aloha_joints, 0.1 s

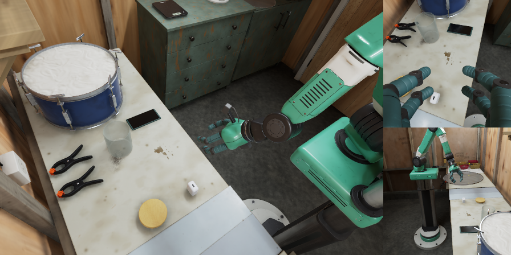R joints -67 28 133 67 -30 68, 345 389 263, 60 26 -76, 32 -94 -7, 48, tips 18 -33 146, 18 32 147, -18 32 147, -18 -31 147. Torso joints 855. Camera 72 731 842, 45 -43 -78, -57 -82 12
[-1.177, 0.491, 2.314, 1.171, -0.516, 1.192, 0.38, 0.018, -0.033, 0.146, 0.018, 0.032, 0.147, -0.018, 0.032, 0.147, -0.018, -0.031, 0.147, 0.855]

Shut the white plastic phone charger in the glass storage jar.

[-1.268, 0.653, 2.237, 1.267, -0.605, 1.297, 0.38, 0.018, -0.033, 0.146, 0.018, 0.032, 0.147, -0.018, 0.032, 0.147, -0.018, -0.032, 0.147, 0.855]
